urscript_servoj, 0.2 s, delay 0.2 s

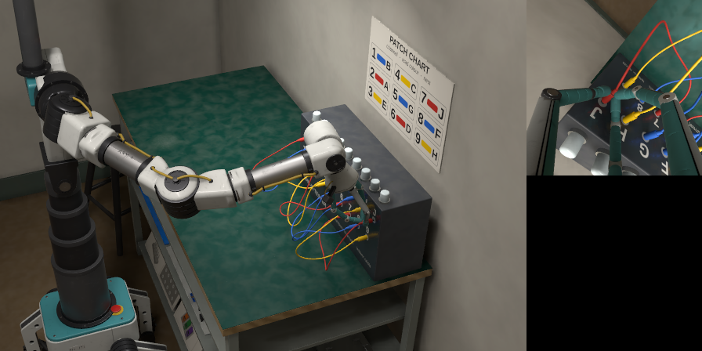R joints 73 61 -54 60 -110 78 72, 702 -557 199, 40 -7 -91, -17 97 -15, 4, tips 0 -12 197, 3 5 196, -5 6 198. Torso joints 365. Base. Camera -79 -1931 1489, 28 76 -59, 94 -35 0
servoj([1.2773, 1.0685, -0.9356, 1.0434, -1.9193, 1.3673, 1.2595])
rq_move(249)
set_thumb([0.000, -0.012, 0.197])
set_index([0.003, 0.005, 0.196])
set_middle([-0.005, 0.006, 0.198])
set_torso([0.365])
set_base([0.000, 0.000, 0.0000])

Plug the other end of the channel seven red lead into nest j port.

servoj([1.2817, 1.0225, -0.8838, 0.8680, -1.8006, 1.3844, 1.1524])
rq_move(214)
set_thumb([0.000, 0.012, 0.187])
set_index([-0.021, -0.013, 0.182])
set_middle([0.021, -0.012, 0.183])
set_base([0.000, 0.000, 0.0005])
